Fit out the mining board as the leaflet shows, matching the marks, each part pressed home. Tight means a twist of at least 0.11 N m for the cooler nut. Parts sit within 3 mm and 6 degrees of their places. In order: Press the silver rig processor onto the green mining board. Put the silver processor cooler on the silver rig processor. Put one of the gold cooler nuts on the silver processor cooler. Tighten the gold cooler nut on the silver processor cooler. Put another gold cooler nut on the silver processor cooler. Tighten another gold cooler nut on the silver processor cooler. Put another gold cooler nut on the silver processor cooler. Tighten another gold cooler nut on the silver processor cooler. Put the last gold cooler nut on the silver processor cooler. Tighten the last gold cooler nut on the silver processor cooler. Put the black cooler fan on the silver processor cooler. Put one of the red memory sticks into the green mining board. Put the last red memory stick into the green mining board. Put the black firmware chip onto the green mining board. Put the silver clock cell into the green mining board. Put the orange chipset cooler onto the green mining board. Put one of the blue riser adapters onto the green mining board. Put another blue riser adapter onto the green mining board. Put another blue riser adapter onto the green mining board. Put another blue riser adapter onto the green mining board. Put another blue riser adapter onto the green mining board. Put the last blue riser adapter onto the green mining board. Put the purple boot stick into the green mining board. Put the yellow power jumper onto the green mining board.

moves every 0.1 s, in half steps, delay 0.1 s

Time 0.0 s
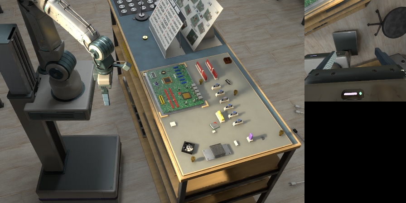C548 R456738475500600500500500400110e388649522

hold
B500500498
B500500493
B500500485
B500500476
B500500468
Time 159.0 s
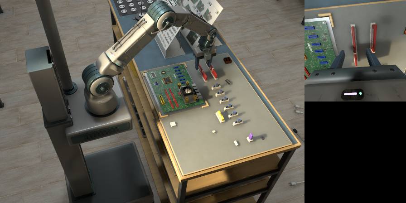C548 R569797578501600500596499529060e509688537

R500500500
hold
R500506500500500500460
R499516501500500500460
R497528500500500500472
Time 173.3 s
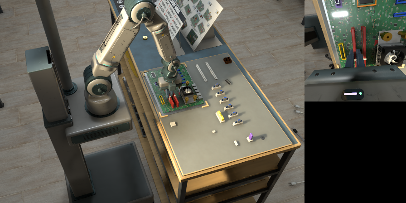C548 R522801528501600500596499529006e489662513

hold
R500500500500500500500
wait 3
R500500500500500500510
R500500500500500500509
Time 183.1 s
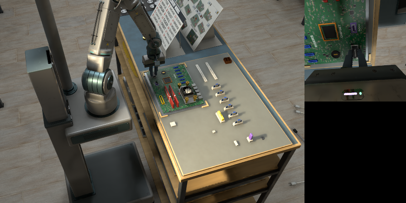C548 R502803571500600501404500471014e461668555

R500522500
R500524500
R500518500500500500500e505510512
R500510500
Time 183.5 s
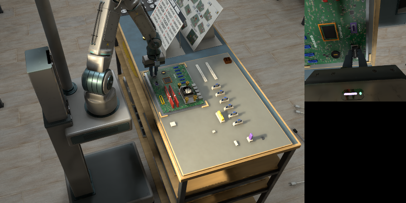C548 R502804571500600501404500471014e462669556

R500504500
R500498500
R500496500
hold
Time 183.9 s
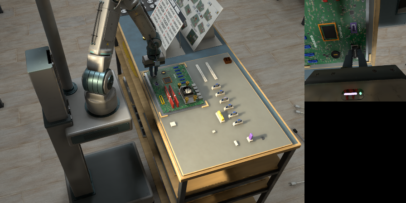C548 R502804571500600501404500471014e461669556

hold
R500500500
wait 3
R500500500500500500518
hold
hold
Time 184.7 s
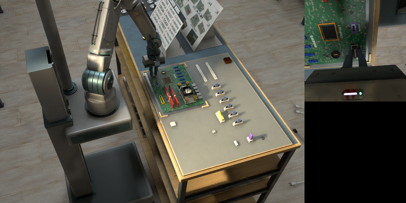C548 R502804571500600501404500471023e461669556

hold
R500492497
R500470497500498500500
R510448491500494500500
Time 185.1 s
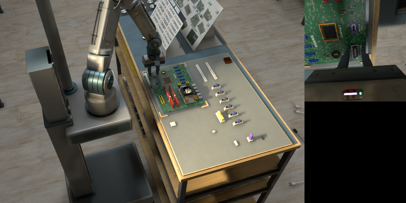C548 R502801571500600501405500470032e459667555

R531432474499490499500
R557434456497484500500
R582450436496480498500
R598470421496478498500
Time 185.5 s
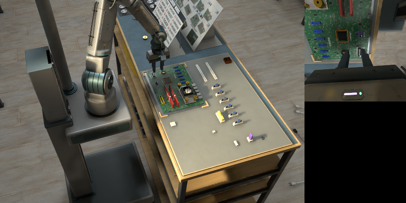C548 R510790565500600500407500462032e458662548

R606486414496476498500
R607496413496474498500
R607500413494472497500
R606500414496472496500
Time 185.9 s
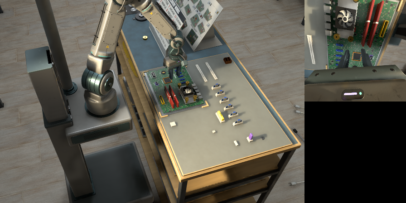C548 R534787545502600496417500444032e473664541

R606500414496470496500
R607500415496470496500
R607502415496468496500
R607500415496468496500
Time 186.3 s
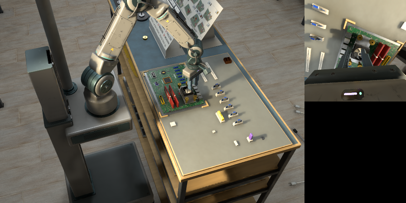C548 R554787529505600494429500430032e485667537

R606500414497468494500
R607500415497468494500
R607500415497468494500
R607500415497470494500e564544452
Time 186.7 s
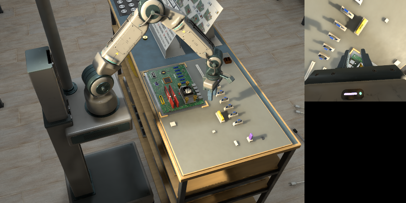C548 R576787512510599494447500415032e500674528

R607500415497470494500
R605500417497470494500
R607500415497470494500
R607502415499472493500
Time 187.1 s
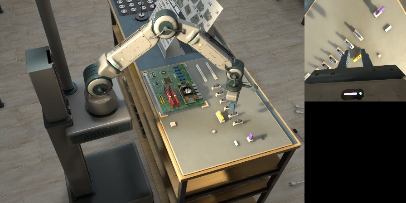C548 R600787492515599494469499405032e516687513

R605506417499474493500
R603514419500476494500
R595530426500478494500
R582546436500482494500
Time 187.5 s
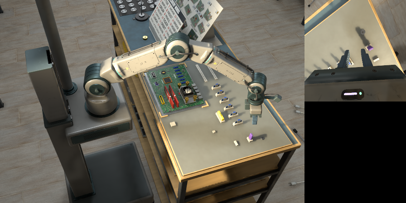C548 R619789477518598497484499401032e526700502

R559558454499486496500
R536562475500488497500
R519554491500492497500
R507538496
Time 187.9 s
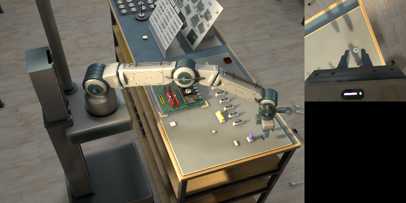C548 R630800469520598498495500400032e533724490

R501516501
hold
R501500501
hold
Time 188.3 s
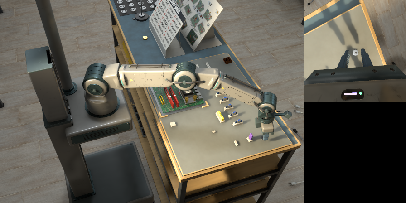C548 R630804469521598498495499400032e534728489

hold
R500506500
R500514500
R500518500
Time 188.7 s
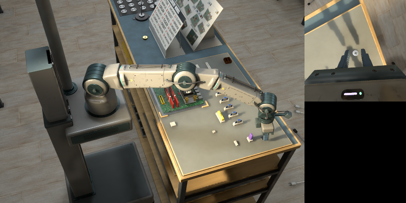C548 R630805469521598498495499400032e534728489

R500514500
R499510501
R499508501
R500506500500498500500
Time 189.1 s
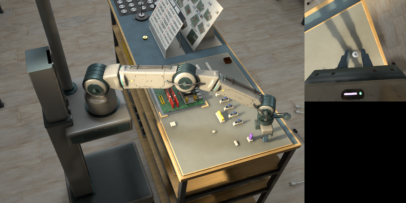C548 R630807469521598498495499400032e534730489

R500502500
hold
hold
R500500500500500500481
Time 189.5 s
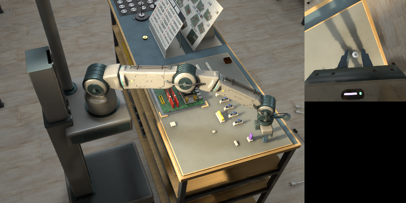C548 R630808469521598499496499400032e535730489

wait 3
R500500500500500500492
hold
hold
R499478501
R493454507
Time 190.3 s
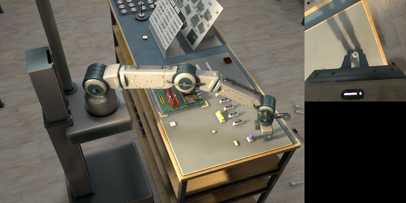C548 R630808469521598499496499400018e534730489

R478428523
R456422543
R431432566
R410454585
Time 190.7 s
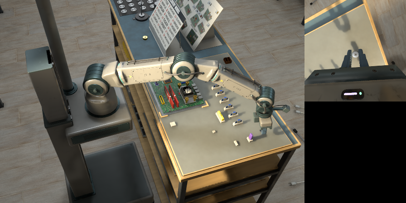C548 R626796473522598499496500400018e531714494

R400476595e439386575
R398490596
R398500596
R398502596
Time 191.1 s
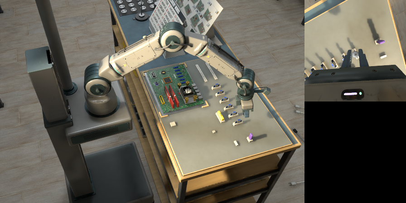C548 R607789491522598499496500400018e519689508

R397502597
R397500597
R398500596
R400500595
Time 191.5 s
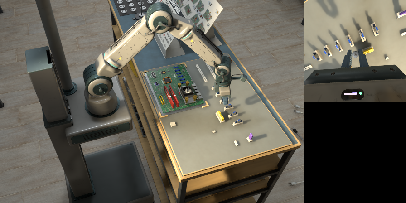C548 R586789511522598499496500400018e505676519

R400500595
R400500598
R400500598
R400502598
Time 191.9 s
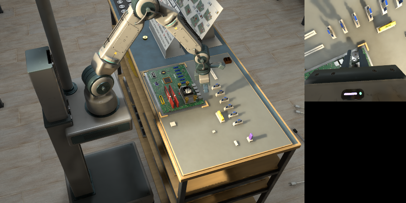C548 R565789531522598499495500400018e492668529

R400502595
R398500596
R398500596
R401502596
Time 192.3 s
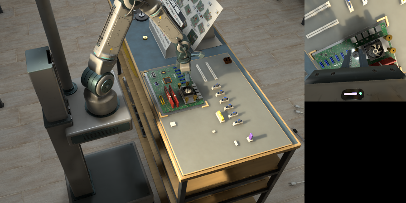C548 R544790551522598499495500400018e477664539

R404510594
R410522588
R429540568
R451554545
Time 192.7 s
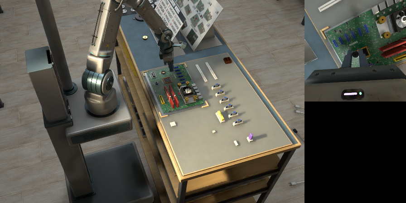C548 R524792570521598499495500400018e463664549

R476552522
R491540508
R499522501
hold
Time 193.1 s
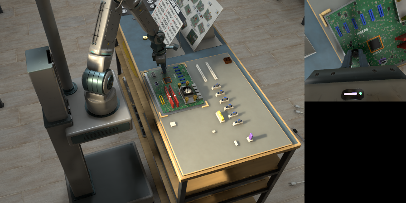C548 R517802577521598499496500400018e463670557

hold
hold
R501500499
R501502499
R500506500
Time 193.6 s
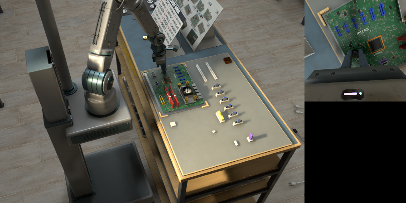C548 R517803577521598500496500400018e464670557

R500508500
R500508500
hold
R500506500
hold
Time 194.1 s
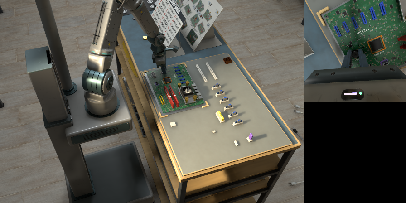C548 R517804577521598500496501400018e464671558

hold
R500500500
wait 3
R500500500500500500510
R500500500500500500508
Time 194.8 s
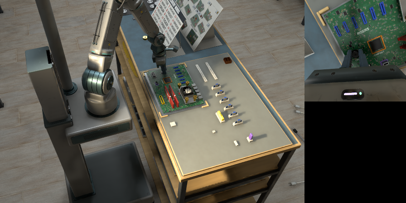C548 R517804577521598500496500400018e464671557

hold
hold
hold
R501498499
R499496499498500504500
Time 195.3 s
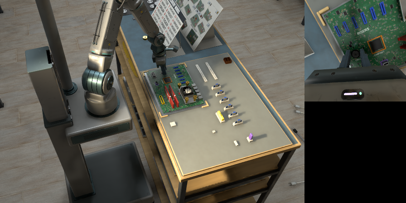C548 R517804577521598500496500400026e464671558

R496496498499500514500
R494498500500500524500
R494500500502500528500
R493500501502500526500
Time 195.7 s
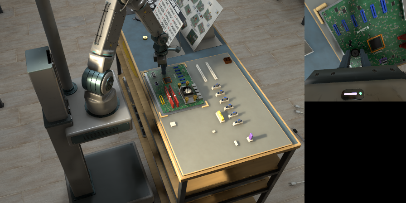C548 R517803577510600499496500400026e468670555

R496500501502500514500
hold
hold
R500498500500500500480
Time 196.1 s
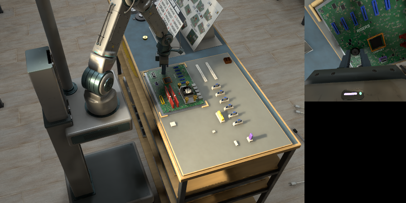C548 R516803577501600500496500400026e474671552

R500496500
R500494500
R497500500501500501500
R499506499
